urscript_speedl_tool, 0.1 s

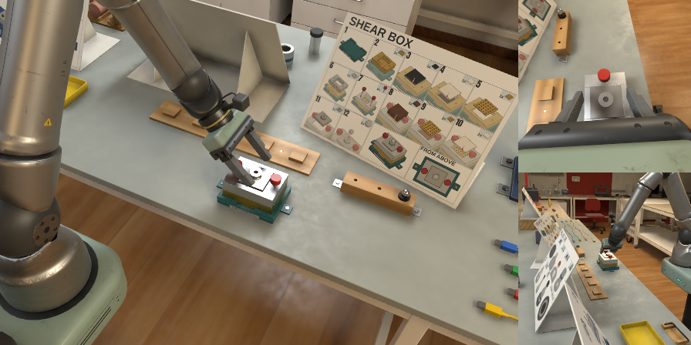R 28 708 685, 62 73 -29, -43 0 -90, 72. Base. Camera 802, 3 73 69, 100 -5 0

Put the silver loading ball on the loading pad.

speedl(in_tool([0.174, -0.084, 0.028, 0.01, -0.02, -0.06]), a=5)
rq_move(87)
set_base([0.000, 0.000, 0.00])
